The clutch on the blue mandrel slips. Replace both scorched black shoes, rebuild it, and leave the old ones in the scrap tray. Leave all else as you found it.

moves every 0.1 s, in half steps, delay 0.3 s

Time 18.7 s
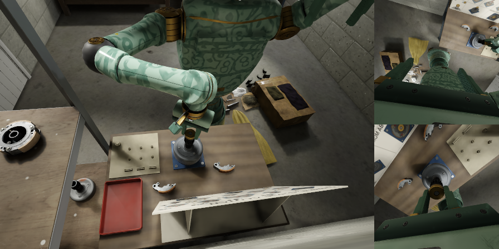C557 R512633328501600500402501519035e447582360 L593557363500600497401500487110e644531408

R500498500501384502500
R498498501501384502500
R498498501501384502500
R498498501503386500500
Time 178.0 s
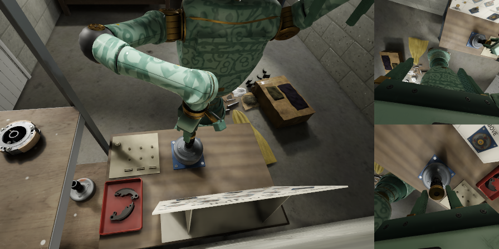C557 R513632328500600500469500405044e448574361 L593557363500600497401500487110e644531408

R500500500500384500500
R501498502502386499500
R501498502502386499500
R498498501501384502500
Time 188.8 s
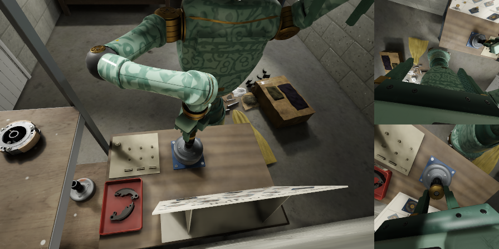C557 R512633328500600500570500571035e448589358 L593557363500600497401500487110e644531408

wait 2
R501502502500454500515
R501500502500408500509
R501498502500386500500
R501498502502384499500
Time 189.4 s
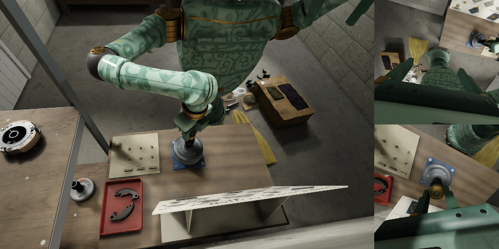C557 R512633328500600500570500571040e448589359 L593557363500600497401500487110e644531408

R500498500502384499500
R500498500500384500500
R498498501500384500500
R498500501500384500500
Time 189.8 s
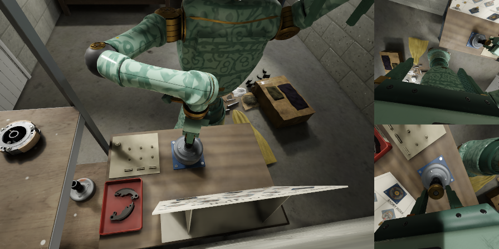C557 R513633328500600500497500600044e448585359 L593557363500600497401500487110e644531408

R500500500502384499500
R500498500502384499500
R501498502500384500500
R498498501500386500500
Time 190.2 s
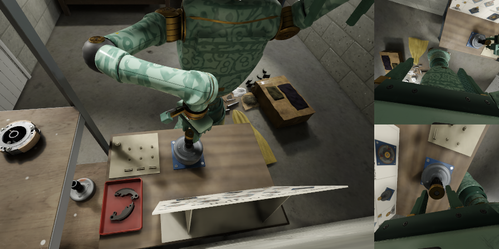C557 R513633328500600500424500565044e447581360 L593557363500600497401500487110e644531408

R500500503501384502500
R500498500500386500500
R500500500502384499500
R500498500502384499500
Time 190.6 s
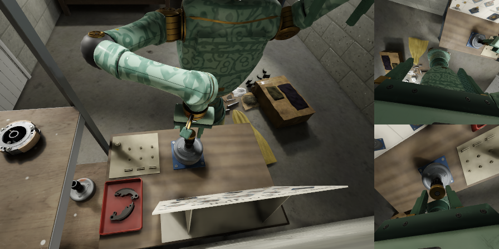C557 R513633328500600500401500489044e448578360 L593557363500600497401500487110e644531408

R500500503503384500500
R498498501500384500500
R500498500500386500500
R500498500502384499500
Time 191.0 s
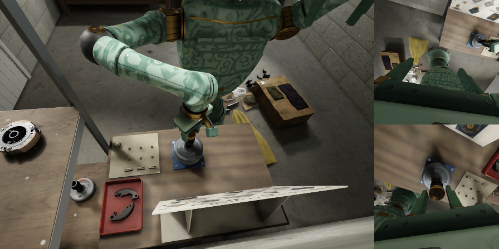C557 R513633328500600500442500419044e448575361 L593557363500600497401500487110e644531408

R500498500502384499500
R500500503502386499500
R500500503500386500500
R500498500501384502500
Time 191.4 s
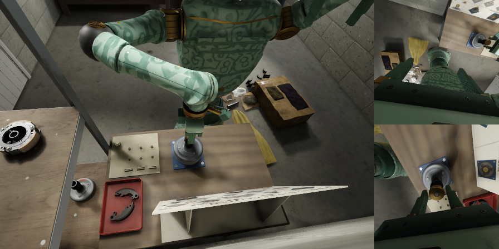C557 R513633328500600500521500402044e448573361 L593557363500600497401500487110e644531408

R500498500501384502500
R500498500502384499500
R500500503502386499500
R500500503500394500460
